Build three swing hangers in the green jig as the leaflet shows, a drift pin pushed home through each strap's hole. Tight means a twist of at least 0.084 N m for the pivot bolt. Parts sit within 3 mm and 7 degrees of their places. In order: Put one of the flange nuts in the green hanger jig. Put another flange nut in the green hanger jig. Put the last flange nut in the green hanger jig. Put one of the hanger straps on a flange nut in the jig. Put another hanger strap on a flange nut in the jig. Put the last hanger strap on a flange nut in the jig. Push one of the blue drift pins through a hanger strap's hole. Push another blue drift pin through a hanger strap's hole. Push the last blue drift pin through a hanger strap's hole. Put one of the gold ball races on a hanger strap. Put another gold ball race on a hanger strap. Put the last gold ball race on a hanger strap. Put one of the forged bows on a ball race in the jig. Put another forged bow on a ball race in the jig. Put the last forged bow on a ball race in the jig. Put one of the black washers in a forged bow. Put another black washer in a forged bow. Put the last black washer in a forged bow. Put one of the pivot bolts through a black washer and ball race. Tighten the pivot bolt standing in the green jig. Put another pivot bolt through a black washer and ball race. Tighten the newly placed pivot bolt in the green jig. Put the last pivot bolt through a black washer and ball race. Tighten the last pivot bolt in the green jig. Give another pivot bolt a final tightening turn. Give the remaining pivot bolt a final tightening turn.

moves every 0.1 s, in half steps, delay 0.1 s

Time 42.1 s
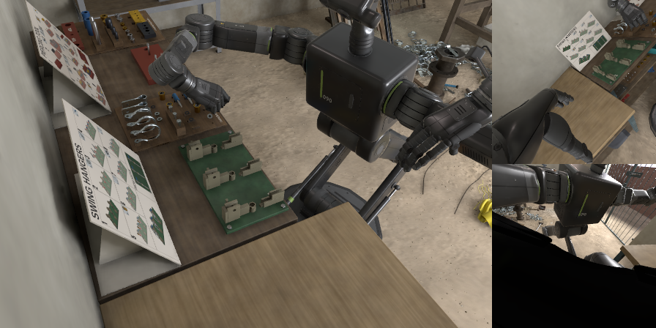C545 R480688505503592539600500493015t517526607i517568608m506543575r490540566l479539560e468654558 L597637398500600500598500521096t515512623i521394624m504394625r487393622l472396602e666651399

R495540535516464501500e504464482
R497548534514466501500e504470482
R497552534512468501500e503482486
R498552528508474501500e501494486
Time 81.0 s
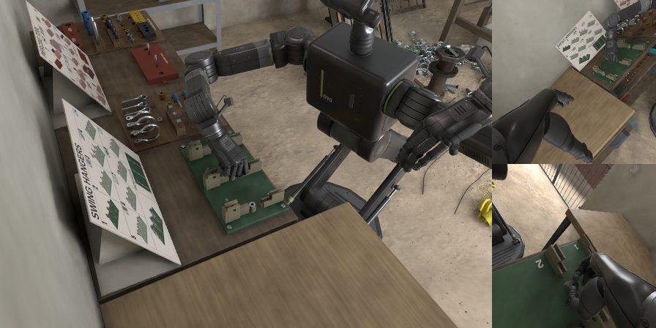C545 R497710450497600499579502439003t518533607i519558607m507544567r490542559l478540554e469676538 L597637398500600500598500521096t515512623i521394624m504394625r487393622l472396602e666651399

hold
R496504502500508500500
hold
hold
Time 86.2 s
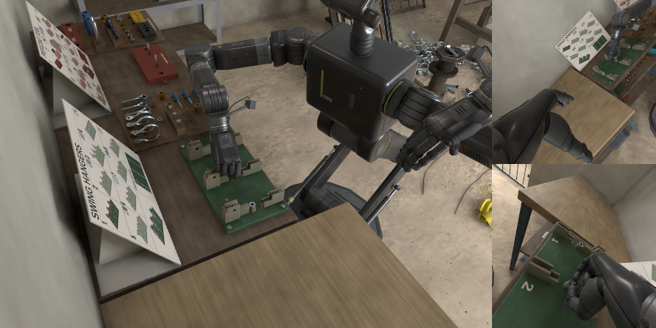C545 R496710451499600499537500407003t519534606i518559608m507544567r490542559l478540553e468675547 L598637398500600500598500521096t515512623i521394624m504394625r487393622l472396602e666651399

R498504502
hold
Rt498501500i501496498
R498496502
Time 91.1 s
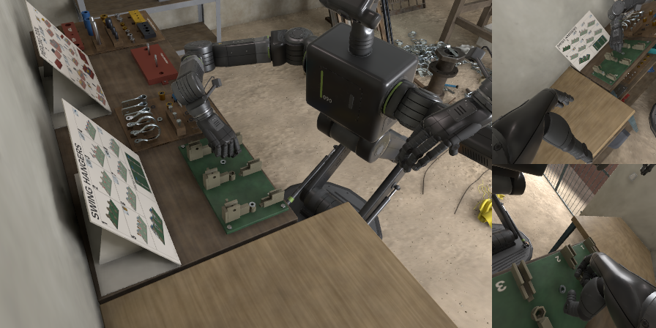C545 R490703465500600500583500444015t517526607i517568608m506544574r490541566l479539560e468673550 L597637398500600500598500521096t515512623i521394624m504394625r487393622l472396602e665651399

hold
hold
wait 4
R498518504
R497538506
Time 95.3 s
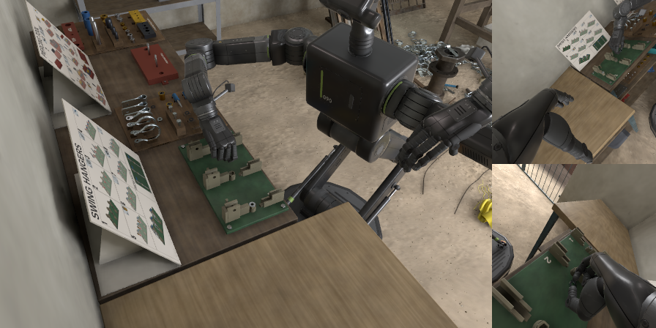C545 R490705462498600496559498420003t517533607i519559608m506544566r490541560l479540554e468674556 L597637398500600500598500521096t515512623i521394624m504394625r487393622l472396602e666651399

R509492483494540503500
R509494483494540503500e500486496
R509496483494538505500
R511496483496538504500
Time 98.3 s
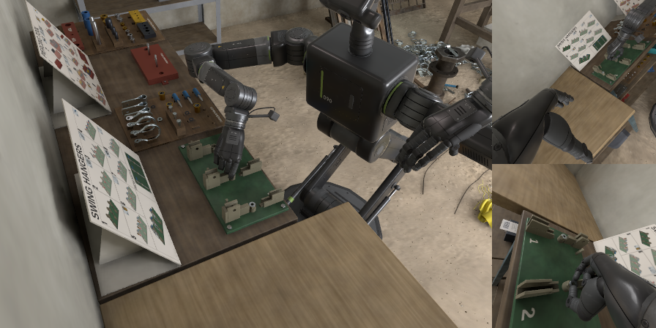C545 R496709451486599493490491401003t517533606i519559607m506544566r490541560l479540554e468674548 L597637397500600500598500521096t515512623i521394624m504394625r487393622l472396602e665651399

R500502502504476502500
R498502504502476502500
R498502504502476502500
R501500506504476502500
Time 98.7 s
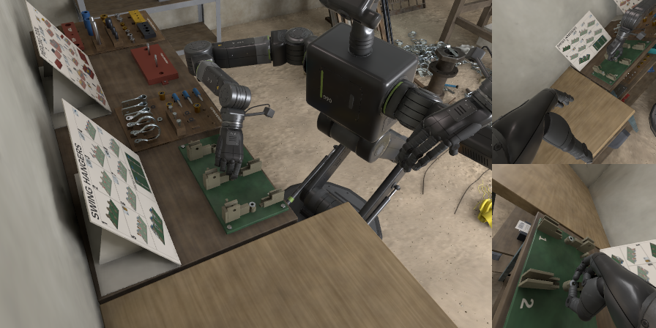C545 R496710451486599493507494400003t517533606i519559608m506544566r490541560l479540554e468673549 L597637398500600500598500521096t515512623i521394624m504394625r487393622l472396602e665651399

R500500504504476500500
R500500502504476500500
R500500502502476502500t501500500l500501499
R498500502502476502500
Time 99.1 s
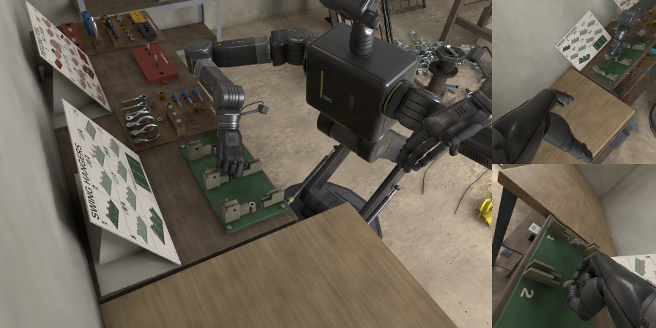C545 R496710451486599494523497403003t517533606i519559608m506544566r490541560l479540554e468672549 L597637397500600500598500521096t515512623i521394624m504394625r487393622l472396602e665651399

R498500504502476502500t501501499
R500500504502478502500
R500500504504478502500e499492494
R502498502504476502500
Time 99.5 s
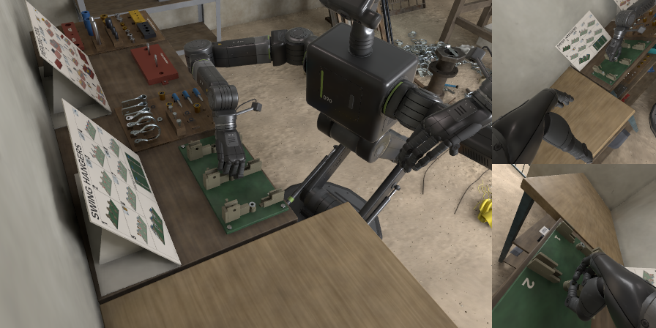C545 R496710450486599493539499408003t518533606i519559608m506544566r490541559l478541553e468672549 L597637397500600500598500521096t515512623i521394624m504394625r487393622l472396602e665651399

R500498502504476502500
R500500504502476502500
R500500504502478502500
R501500506502478502500
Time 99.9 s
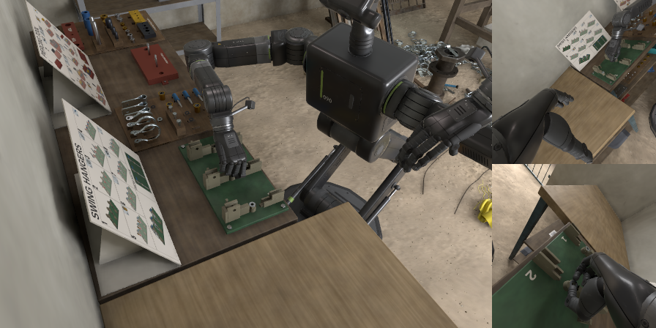C545 R496710450486599493554502416003t519533606i519559608m506544566r490541559l478541553e468671547 L597637397500600500598500521096t515512623i521394624m504394625r487393622l472396602e666651399

R500498504504476502500
R500500502504476502500
R500498502504476502500
R498498502502476502500t498500500
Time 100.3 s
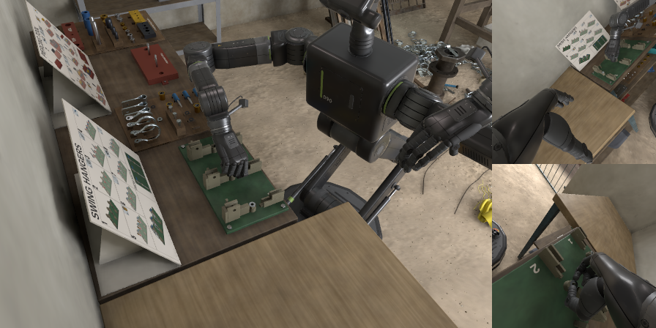C545 R496710451486599493567505426003t519533606i519559608m506544566r490541559l478541553e468671544 L597637397500600500598500521096t515512623i521394624m504394625r487393622l472396602e666651399

R498498504502476502500t498499500m500500501l501500501
R498500504502478502500
R500500502504478502500i500497499r500500501
R500500500504478500500m500500501l500499501
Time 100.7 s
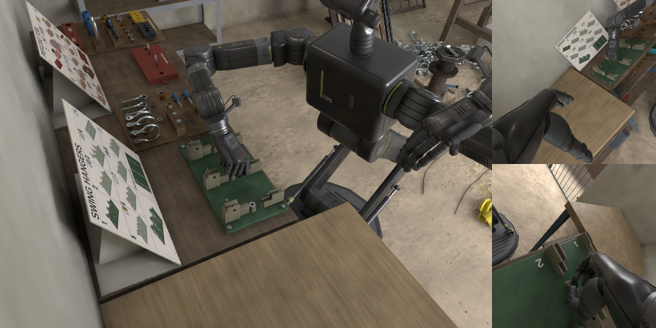C545 R496710451486599493578507438004t518533606i519559607m506544567r490541559l479541554e468672542 L598637398500600500598500521096t515512623i521394624m504394625r487393622l472396602e666651399

R498500500504476500500
R498500502504480500500t499501500
R496500502503498494500e501496494
R496500500505518486500m500500499r500500499l500501499
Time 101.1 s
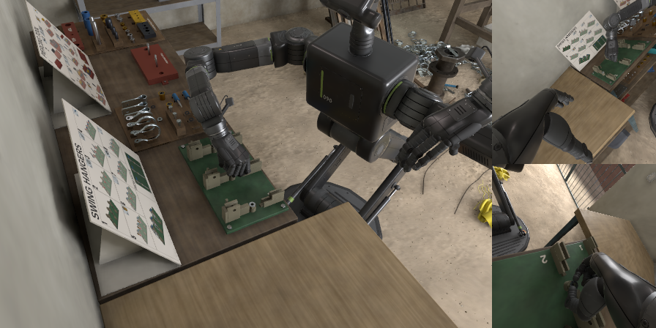C545 R497710451487599493587509451004t518532606i518558607m506544567r490541560l478540555e469672538 L597637398500600500598500521096t515512623i521394624m504394625r487393622l472396602e665651399

R496502500506528479500t499501500i501497498
R494504501508530479500
R496504500505530488500
R496504500502530496500
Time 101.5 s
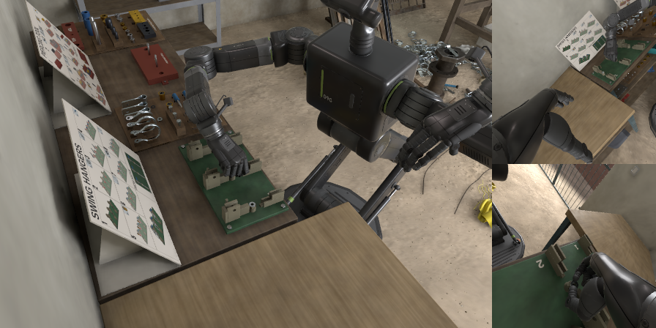C545 R496710451498600499579501439003t518533606i519559608m506544567r490541559l478541554e469673539 L597637398500600500598500521096t515512623i521394624m504394625r487393622l472396602e666651399

R498504502500520498500
R498504502
hold
hold
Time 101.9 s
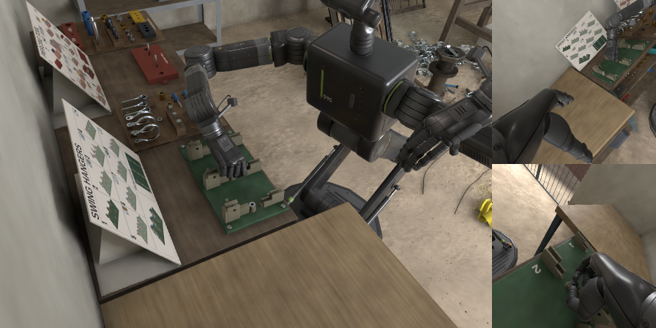C545 R497710451500600500571500429003t518533606i519559607m506544567r490541559l478541554e468673541 L598637398500600500598500521096t515512623i521394624m504394625r487393622l472396602e666651399

Ri500497499
Ri500499500
Rt500499500i500501500
Rt500498500
Rt500497500i500503500
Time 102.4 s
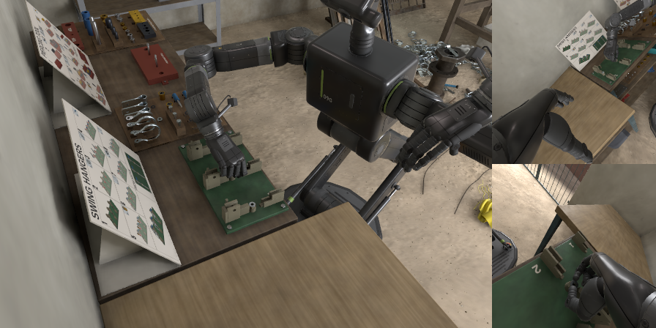C545 R496710451500600500571500429004t518532606i519559607m506544567r490541559l478541554e468673542 L598637398500600500598500521096t515512623i521394624m504394625r487393622l472396602e666651399

Rt500497500i500503500
Rt500496500i500505500
Rt500498500
Ri499503500m500500503r500500502l500500502
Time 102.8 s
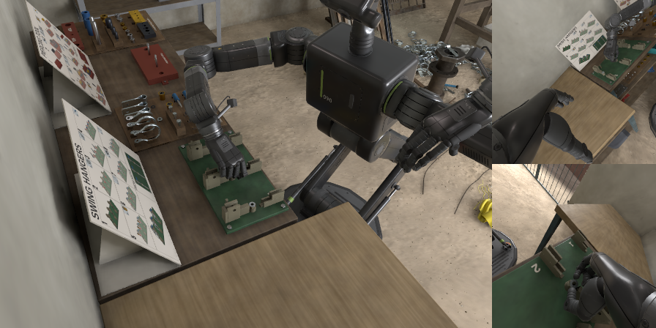C545 R496711451500600500570500429010t518528606i519563607m506544567r490541559l478541554e468673542 L597637397500600500598500521096t515512623i521394624m504394625r487393622l472396602e666651399

R500498502m500500505r500499504
Rt499500500i499501501m500500506r500499505
Rr500499504l500500502
Rm500500503
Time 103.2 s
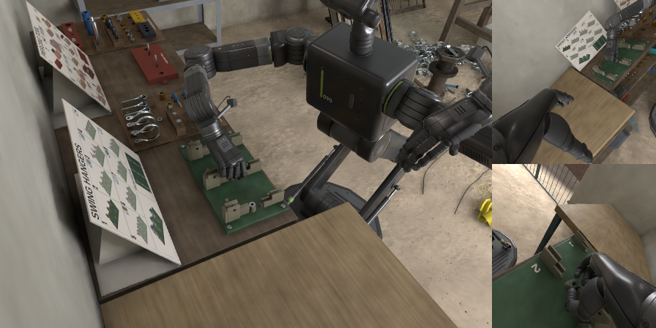C545 R496710451500600500570500429012t518528606i518566607m506543572r490540564l478541556e468673542 L597637398500600500598500521096t515512623i521394624m504394625r487393622l472396602e666651399

Rr500500502
Rl500500501
Rl501498502
R500490502500502500500t500498500i499502500l501498502
R498474504500506502500l501499501
R497464508500514502500l500500501
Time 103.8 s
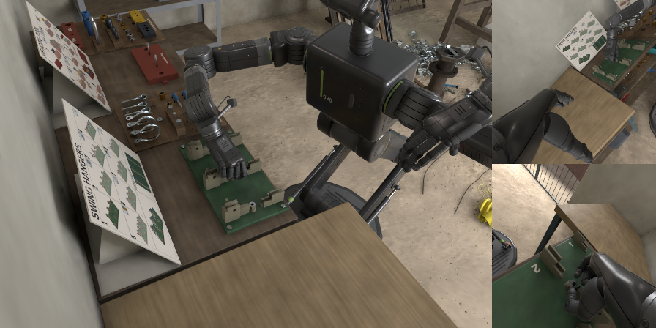C545 R496710451500600500570500429013t517527606i518566608m506543574r490540566l479539559e468673542 L597637398500600500598500521096t515512623i521394624m504394625r487393622l472396602e666651399

R491468513500526500500
R487476517500536500500e495478535
R482478520500540500500e496478541
R482480524500540500500e496480543
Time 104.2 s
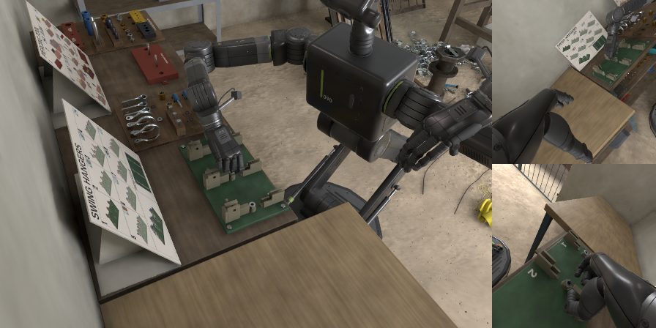C545 R495704452500600500557500418015t517526606i517568608m506543574r490540566l478539560e468669546 L597637398500600500598500521096t515512623i521394624m504394625r487393622l472396602e666651399

R480482526500542500500
R478486526500542500500
R478486526498540500500
R478488528498540500500
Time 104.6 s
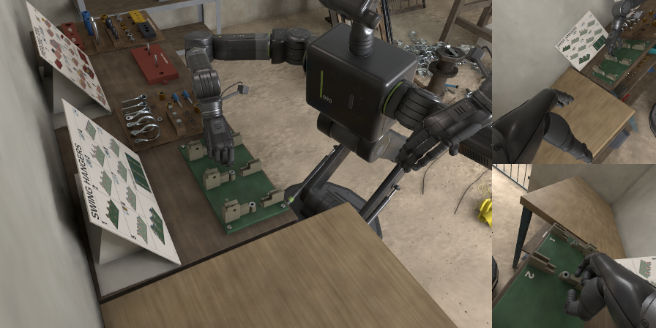C545 R490701457500600500531500405015t517526606i517568608m506543574r490540566l478539560e467666554 L597637398500600500598500521096t515512623i521394624m504394625r487393622l472396602e665652399

R477488530500540500500
R475490530500542500500
R475492530500542500500
R475492530500540500500
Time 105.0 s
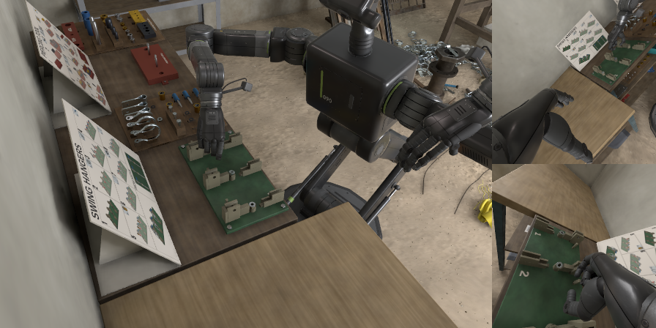C545 R485699462500600500503500400015t517526606i517568608m506543574r490540566l478539560e468664562 L597637398500600500598500521096t515512623i521394624m504394625r487393622l472396602e665651399

R475492530500540500500
R475492530500540500500
R475492532500542500500e506486522
R473494532500542500500
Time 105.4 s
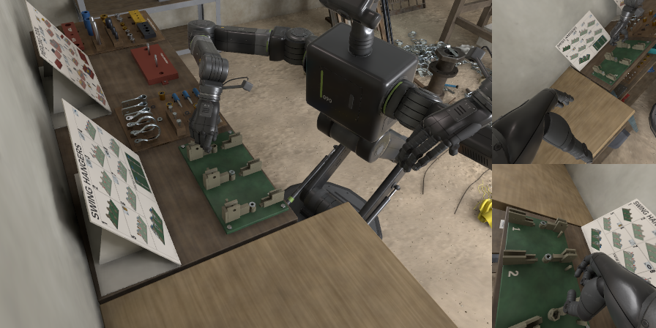C545 R480698468500600500474500403015t517526606i517568608m506543574r490540566l478539560e469663568 L597637398500600500598500521096t515512623i521394624m504394625r487393622l472396602e665651399

R473494532500540502500
R473496532502540500500
R473496532502540500500
R475496532500540500500
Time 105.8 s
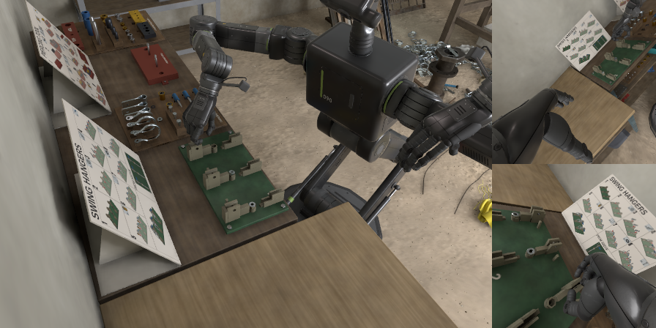C545 R474697474500600500447500415015t517526606i517568608m506543574r490540566l478539560e470661572 L597637398500600500598500521096t515512623i521394624m504394625r487393622l472396602e666651399

R473496532500542502500
R473496532500542500500
R473498532500540500500
R471498533500540500500
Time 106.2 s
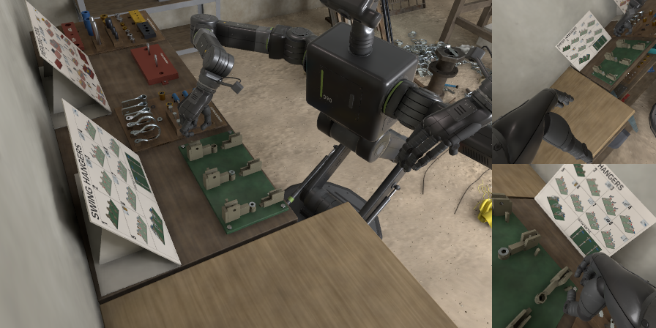C545 R469696481500600500425500434015t517526606i517568608m506543574r490540566l478539560e470661574 L597637398500600500598500521096t515512623i521394624m504394625r487393622l472396602e666651399

R473498534502540500500
R471498535502542500500e500492502
R473500532500542502500e500492502
R471500533500542502500
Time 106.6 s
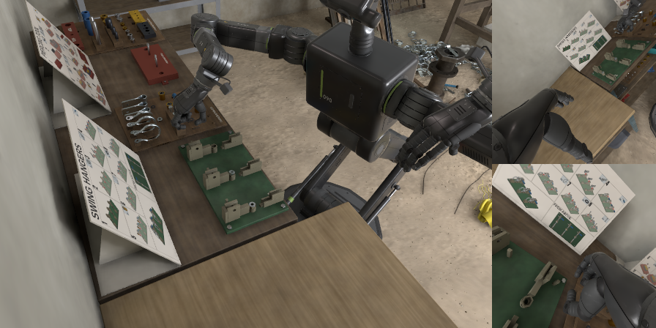C545 R463696487501600500409500458015t517526606i517568608m506543574r490540566l478539560e470660575 L597637398500600500598500521096t515512623i521394624m504394625r487393622l472396602e666651399

R471500535500540500500
R471500535502540500500
R471502535502540500500
R473502532500540500500
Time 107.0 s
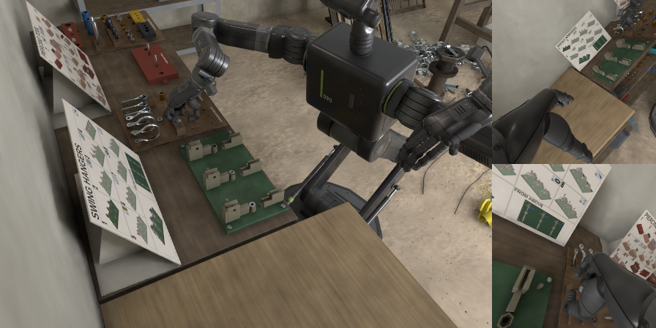C545 R457697494500600500401500486015t517526606i517568608m506543574r490540566l478539560e471660575 L597637398500600500598500521096t515512623i521394624m504394625r487393622l472396602e666651399

R471502535500542500500
R471502535500542500500
R471504535500540500500
R471504535502540502500e498498498
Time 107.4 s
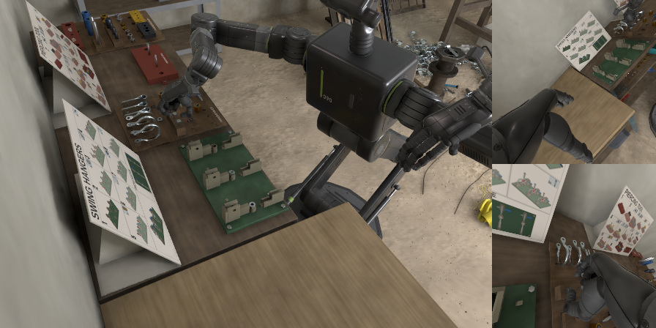C545 R451698501500600500401501516015t517526606i517568608m506543574r490540566l478539560e470661575 L597637398500600500598500521096t515512623i521394624m504394625r487393622l472396602e666651399

R471506535502540502500e500484496
R471506533500540500500e500478498
R471504535500542500500e502470500
R471510537500542500500e502472500
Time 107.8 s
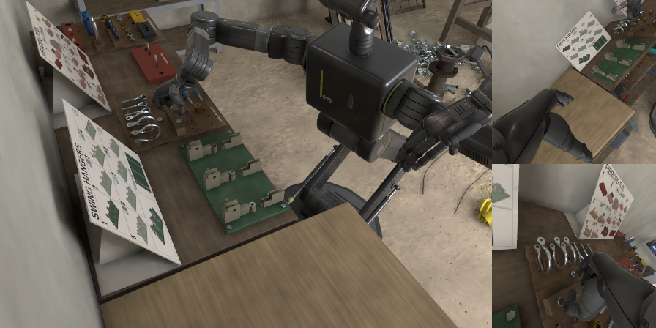C545 R444699507500600500410500543015t517526606i517568608m506543574r490540566l478539560e470658575 L597637398500600500598500521096t515512623i521394624m504394625r487393622l472396602e665651399

R471508535500540500500e502472496
R473512532500540500500e499482494
R473512530500540500500e499482492
R476512528500534500500e499486492
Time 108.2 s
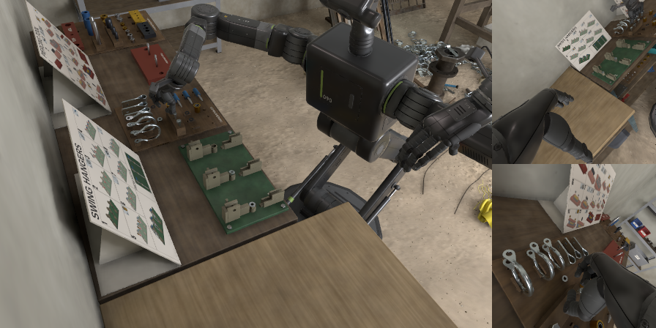C545 R438701514500600500426500567015t517526606i517568608m506543574r490540566l478539560e471653575 L597637398500600500598500521096t515512623i521394624m504394625r487393622l472396602e666652399

R484510521500524500500e499492494
R491506515500514502500e500496496
Re500496498
R500500504500502500500
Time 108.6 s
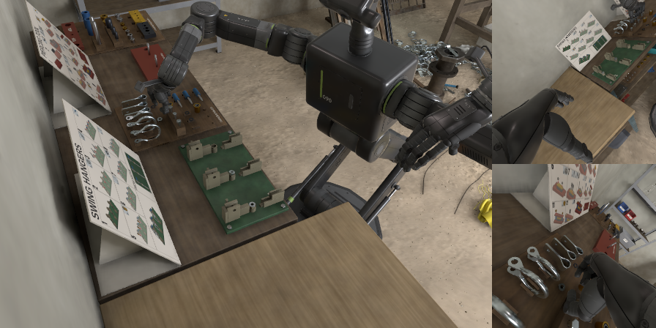C545 R435704518500600500440500580015t517526606i517568608m506543574r490540566l478539560e471651574 L597637398500600500598500521096t515512623i521394624m504394625r487393622l472396602e666651399

hold
hold
hold
hold
hold
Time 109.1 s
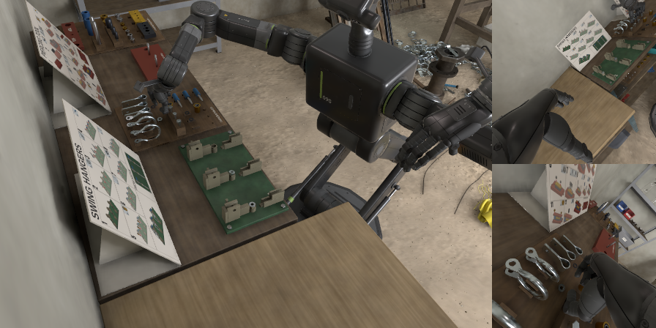C545 R434704519500600500440500580015t517526606i517568608m506543574r490540566l478539560e471651574 L597637398500600500598500521096t515512623i521394624m504394625r487393622l472396602e665652399

hold
hold
R502498500
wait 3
R500518498
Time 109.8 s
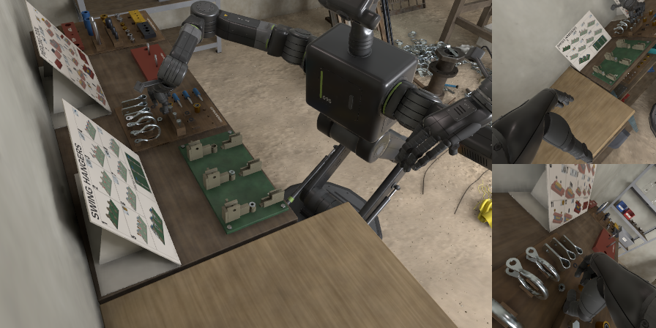C545 R435704518500600500440500580015t517526606i517568608m506543574r490540566l478539560e471651574 L597637398500600500598500521096t515512623i521394624m504394625r487393622l472396602e665652399

R500536496
R498544496
R498536498
R500530500
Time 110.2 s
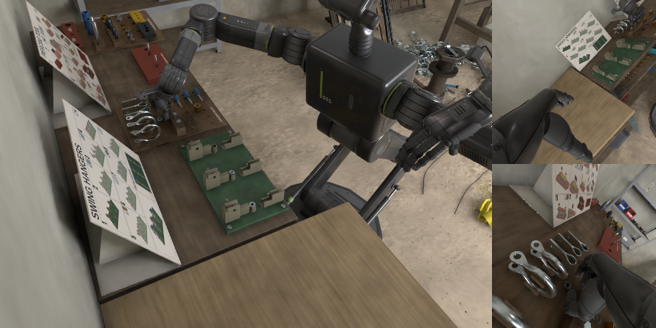C545 R434711517500600500440500580015t517526606i517568608m506543574r490540566l478539560e470653572 L597637398500600500598500521096t515512623i521394624m504394625r487393622l472396602e665652399

R502522500
R502512500
hold
hold
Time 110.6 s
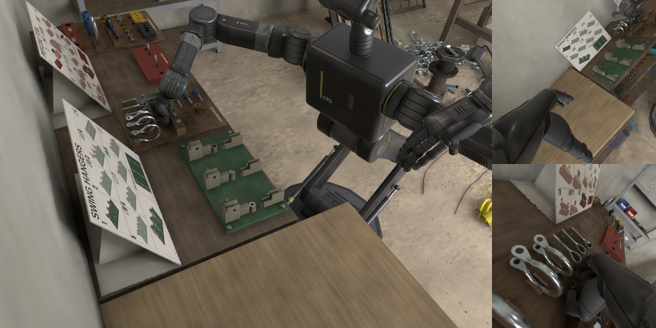C545 R434714517500600500440500580015t517526606i517568608m506543574r490540565l478539560e470655572 L597637398500600500598500521096t515512623i521394624m504394625r487393622l472396602e665652399

hold
Rt500505500i500495500
hold
Ri500495500
Ri501495500
Rt500501500i501495500
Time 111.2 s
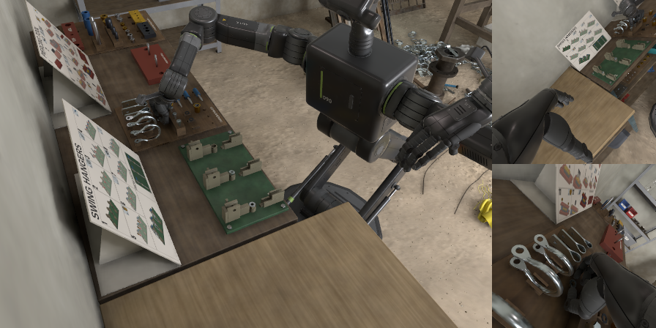C545 R434714517500600500440500580008t517530606i518564608m506543574r490540565l478539560e470655572 L597637398500600500598500521096t515512623i521394624m504394625r487393622l472396602e665652399

Rt500502500i501495500
Rt500503500i500495500
Rt500504500i500495500
Ri500495500
